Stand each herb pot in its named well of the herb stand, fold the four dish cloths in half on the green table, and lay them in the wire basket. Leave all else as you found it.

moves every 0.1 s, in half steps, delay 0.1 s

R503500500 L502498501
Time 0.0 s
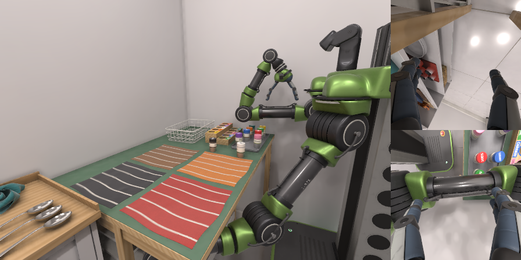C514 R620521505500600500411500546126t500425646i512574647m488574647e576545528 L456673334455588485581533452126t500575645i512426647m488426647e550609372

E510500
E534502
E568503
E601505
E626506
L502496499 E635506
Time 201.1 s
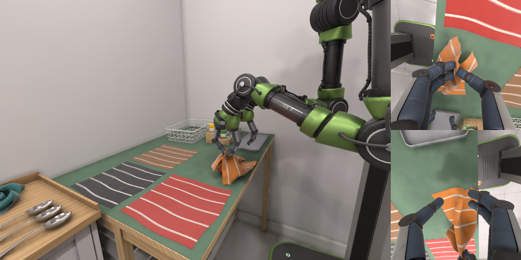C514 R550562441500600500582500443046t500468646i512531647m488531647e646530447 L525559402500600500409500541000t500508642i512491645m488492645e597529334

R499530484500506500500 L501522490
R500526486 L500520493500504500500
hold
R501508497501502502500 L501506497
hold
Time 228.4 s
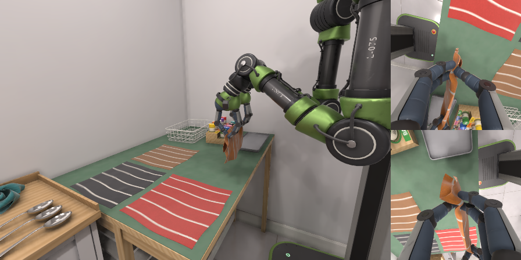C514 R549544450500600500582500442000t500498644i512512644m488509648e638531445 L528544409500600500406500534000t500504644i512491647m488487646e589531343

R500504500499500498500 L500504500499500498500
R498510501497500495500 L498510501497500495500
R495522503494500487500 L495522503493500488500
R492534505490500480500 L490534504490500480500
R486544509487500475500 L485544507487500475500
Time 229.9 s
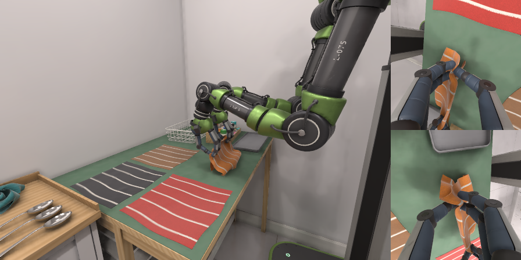C514 R533566458531594484576466445000t500498644i512512644m488509648e614528447 L512566417530594484411534532000t500504644i512491647m488487646e572529361

R449542527496500490500 L448542526496500490500
R450540526495500492500 L448540526496500490500
R450536526496500493500 L450538526496500493500
R450530526 L452530525497500495500
R454522524 L454522524
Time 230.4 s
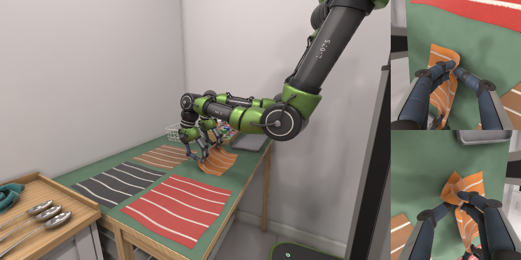C514 R521576464538591480573458447000t500498644i512512644m488509648e598523451 L500576423537591481414542530000t500504644i512491647m488487646e558523371

R461514520500500500500 L462514519
R472508515 L471508514
R482504509 L484504508
hold
hold
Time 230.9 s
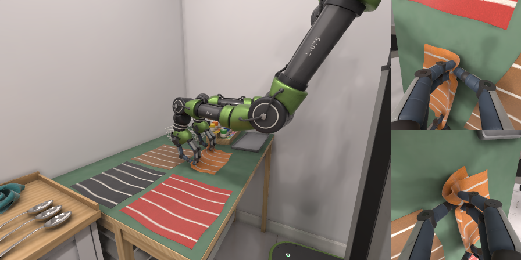C514 R515578467538590480573457447000t500498644i512512644m488509648e592520453 L494578426538591481415542530000t500504644i512491647m488487646e553520375

R503498501
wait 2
Rt500516491i500492497m500481491 Lt500484491i500517492m500512495
Rt500499498i500503500m500497497 Lt500500497i500502496m500501498
Rt500479501i500514502m500515499 Lt500520501i500485499m500488500
Rt500477501i500518502m500521499 Lt500525502i500481500m500484501
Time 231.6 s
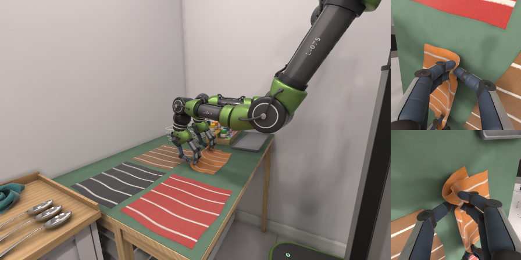C514 R515578468538590480573458447000t500496643i512513644m488509647e592520453 L494578426538591481414542530000t500505643i512491646m488486645e553520375

Rt500474502i500516502m500522500 Lt500527502i500478501m500484502
Rt500485501i500509501m500513500 Lt500514501i500488501m500491501
Rm500505500 Lt500505500
Rt500498500i500501500 Li500499500
hold
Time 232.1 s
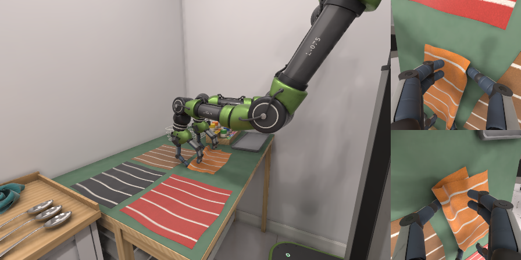C514 R515578468538590480573458447044t500469646i512530647m488530646e592520453 L494578426538591481414542530044t500531645i512470647m488470647e553520375

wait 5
R502494499501500502500 L502496499501500502500
R503488498502500503500 L502488499502500503500
R503480498503500505500 L503480498503500505500
R506472499505500508500 L503470498505500508500
R508466497505500511500 L507466496505500511500
R512466497505500511500 L508466495505500511500
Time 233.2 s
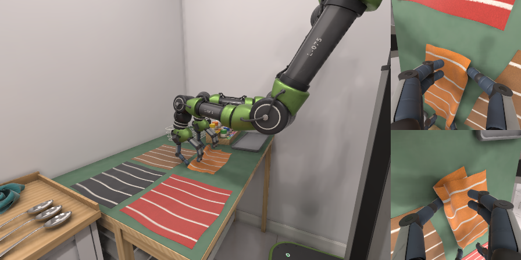C514 R515575468535592482574461446044t500469645i512530647m488530646e594520452 L494575426535592482413539531044t500531645i512470647m488470647e555521374

R514468496506500513500 L514470491506500513500
R519472493510500515500 L517472489508500516500
R526474488510500520500 L525474484510500520500
R536474482513500525500 L534472479513500525500
R540474482513500525500 L537472477513500525500
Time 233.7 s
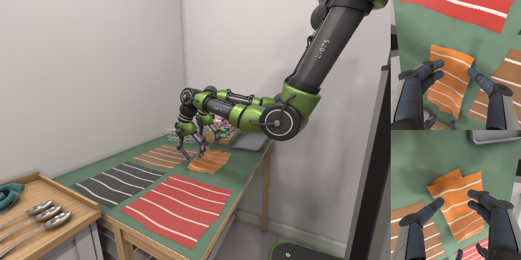C514 R518569467524596488579474444044t500469645i512530647m488530646e605526449 L497569424523596488409526533044t500531645i512470647m488470647e564526367

R539476483513500525500 L536476478513500525500
R530480488510500520500 L527480483510500520500
R521486492507500515500 L520488487507500515500
R513492494 L512492493
hold
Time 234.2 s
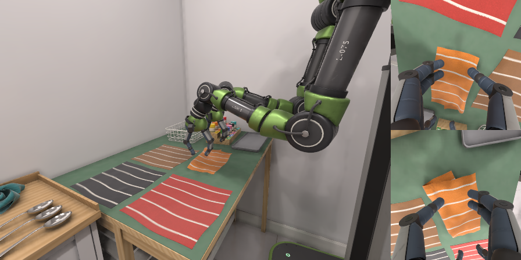C514 R524565464508600495581490443044t500469645i512530647m488530646e618529447 L502565421508600496407509534044t500531645i512470647m488470647e574529358

hold
hold
R506502499501498502500i500499500 L507504500501502502500t500499500i500501500m500501500
R511510495502494503500t500504499i500497499m500497499 L515510502502506503500
R521522489503490505500t500501500i500499500m500500501 L531522504504510507500
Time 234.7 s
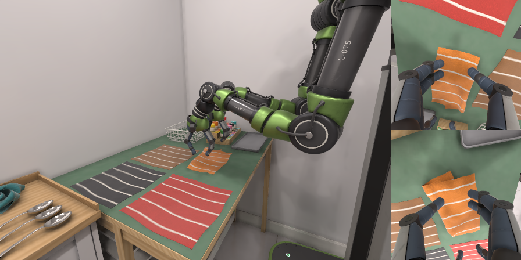C514 R525565463507600496582492443043t500470645i512529646m488530646e619529446 L503565421507600496407508535043t500531645i512470647m488470647e575530357

R529532482504486507500m500499500 L544532506505514508500
R538540478504482510500 L552540507506518510500
R542544476505480511500 L557544509507520512500
R540544477504480510500 L555544508507520512500
R533540481504482510500 L546540506506518510500
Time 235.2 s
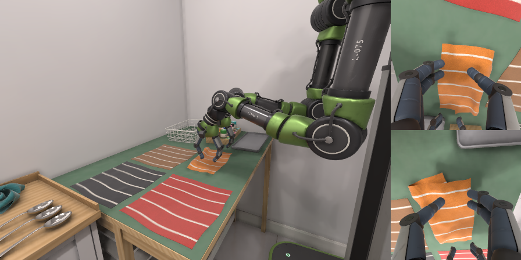C514 R532573459501600500589499454042t500470645i512529647m488529646e632531445 L513573422499600500412499547043t500530645i512471647m488471647e584531349

R525534487 L532534506504512507500
R515528490502492503500 L520528502
R507524496 L511524503501502502500
R503522498 L504522500
R502520499 L502520499
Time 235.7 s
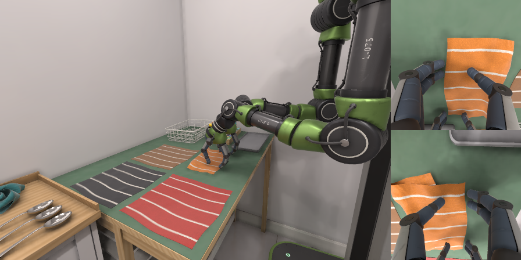C514 R535579458499600501591501459042t500470645i512529647m488529646e638531445 L517579423496600502414496551043t500530645i512471647m488471647e587531345

R502518499 L502516499
L502510499
hold
hold
hold
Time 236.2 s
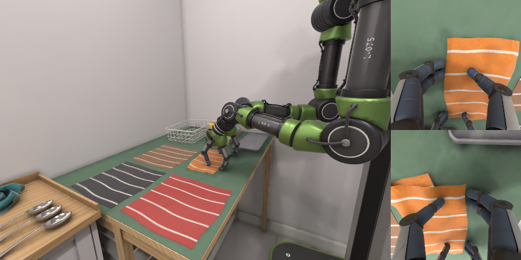C514 R535581458499600501591502459042t500470645i512529646m488529646e638531445 L518581423496600502414496552042t500530645i512471646m488471646e587531345

Rt500505500i500495500m500496500 Lt500495500i500504500m500504500
hold
Lt500495500
Rt500505500i500495500m500496500 Lt500495500i500504500m500504500
Rt500505500i500495500m500496500 Lt500495500i500504500
Rt500505500m500496500 Lt500495500i500500501m500499500
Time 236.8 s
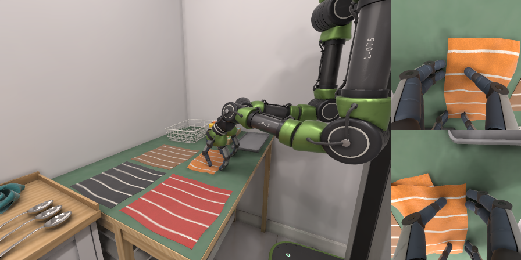C514 R535581458499600501591502459035t500474646i512528647m488524646e638531445 L518581423497600502414496552034t500524645i512473646m488472646e587531345

Rt500505500m500496500 Lt500495500
Rt500505500i500494500m500496501 Lt500495500
Rt500505500i500499500m500496501 Lt500495500
Rt500506500m500495500 Lt500495500
Rt500506500m500494500 Lt500495500
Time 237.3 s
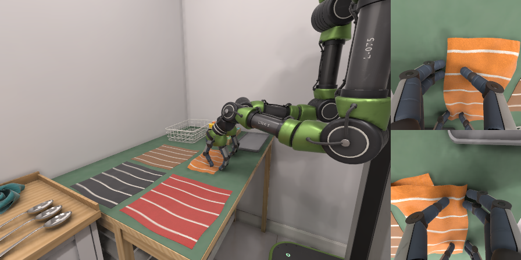C514 R535581458499600501591501459026t500480646i512528647m488520647e638531445 L518581423496600501414496552027t500516645i512472646m488472646e587531345

Rt500506500 Lt500495500
Rt500501500m500494500 Lt500495500
Rm500494499 Lt500495500i500500501
Rt500500499m500494500 Lt500495500i500500501m500499500
Rm500494500 Lt500495500i500500501
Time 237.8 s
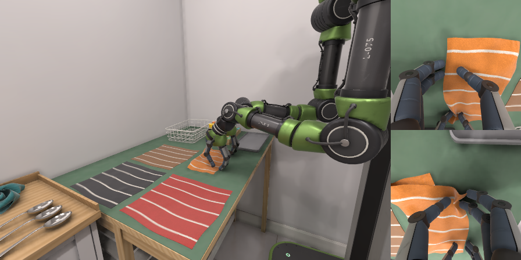C514 R535581458498600501591502459020t500482646i512527647m488511647e638531445 L518581423496600501414496552020t500509646i512472646m488471646e587531345

Rm500495500 Lt500495500i500500501
Rm500494500 Lt500495500i500501500
Rm500494500 Lt500498499m500501500
Rm500494499 Lt500495497i500505499m500504500
Rm500493499 Lt500493496i500508499m500507499
Ri500499500m500497499
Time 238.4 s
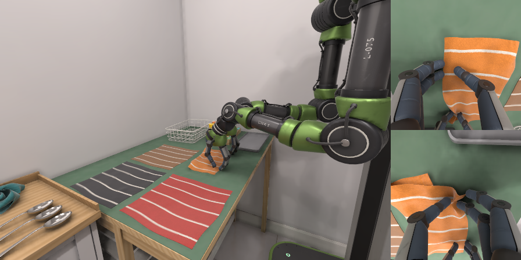C514 R536581457499600501591502459018t500482645i512527647m488507648e638531445 L518581423496600502414496552016t500504645i512471646m488471646e587531345

Rt500504499i500497499m500495498
Rt500507498i500494499m500493497 Lt500498499
Rt500508497i500494499m500493497
Rm500495498 Lt500499500i500506499
Ri500494499
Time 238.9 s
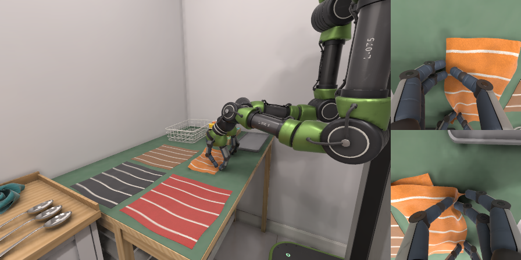C514 R536581458499600501591501459009t500487644i512525646m488502645e638531445 L518581423497600501414496551006t500498642i512473646m488477645e587531345

Lm500501500
Li500506500
Rm500496499 Lt500499500
hold
Lm500501500
